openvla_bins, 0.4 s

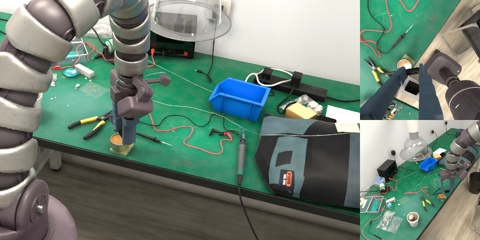R -139 49 1406, -9 80 60, 48 56 -67, 41. Camera 979, 8 -79 -60

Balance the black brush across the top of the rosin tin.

128 127 129 128 128 128 77
